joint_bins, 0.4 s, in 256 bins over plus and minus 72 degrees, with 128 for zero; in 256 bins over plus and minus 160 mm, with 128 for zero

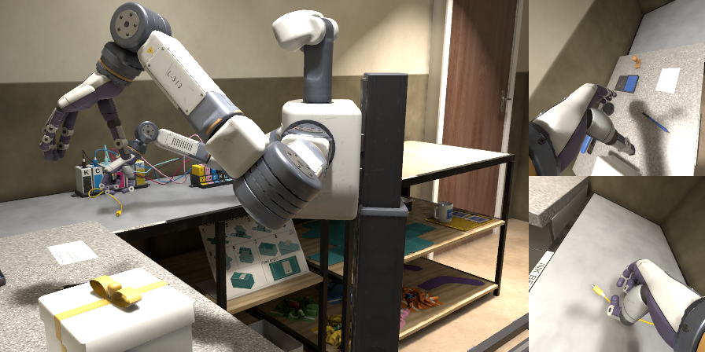R joints 56 34 -36 78 66 -76 -1, 667 -201 57, -9 18 -98, 87 49 0, 9, tips 18 30 106, 18 64 108, 7 44 74, -10 40 66, -21 39 59. L joints 97 88 -53 108 91 -98 20, 421 460 315, 0 0 -100, -100 0 0, 96, tips 15 12 123, 21 -106 124, 4 -106 125, -13 -107 122, -28 -104 102. Torso joints 576. Base. Camera 38 1239 458, 11 -97 -22, -99 -12 0

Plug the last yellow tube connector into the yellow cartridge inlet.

124 126 130 124 132 131 131 24 128 128 128 128 128 128 128 128 128 128 128 128 128 128 128 128 128 128 128 128 128 128 255 128 128 128 128 128 128 128 128 128 128 128 128 128 128 128 128 128 128 128
